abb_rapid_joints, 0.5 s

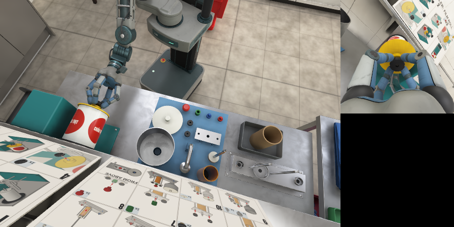R joints 83 -112 49 92 15 -51 100, 707 113 235, 94 34 1, 33 -94 4, 31, tips 0 -25 156, 25 0 157, 0 25 156, -25 0 156. Torso joints 540. Base. Camera 783 501 850, -31 -20 -93, -58 82 2
MoveAbsJ [83.2,-112.4,49.4,92.5,15.4,-51.2,99.8], vmax, fine, tool0;
g_MoveTo 31.4;
Set_thumb [0.0,-25.3,156.2];
Set_index [25.3,0.0,156.8];
Set_middle [0.0,25.2,156.4];
Set_ring [-25.1,0.0,156.3];
Set_torso [540.4];
Set_base [0.0,0.0,0.0];

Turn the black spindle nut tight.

MoveAbsJ [91.4,-118.7,52.5,85.6,11.8,-47.6,158.5], vmax, fine, tool0;
g_MoveTo 16.8;
Set_thumb [0.0,3.0,139.4];
Set_index [-17.2,-0.5,125.4];
Set_middle [0.0,-15.7,126.9];
Set_ring [15.8,-1.0,126.3];
Set_base [-0.2,0.0,0.0];
